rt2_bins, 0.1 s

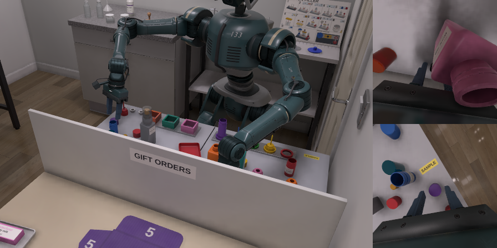R 553 -215 50, 21 0 -98, 1 -100 0, 49. L 624 414 17, 23 8 -97, -35 94 0, 37. Base. Camera 1214 802 795, -61 -56 -56, -69 73 3

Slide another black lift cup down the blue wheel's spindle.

0 128 128 128 128 128 128 141 128 128 128 128 128 128 219 128 128 128
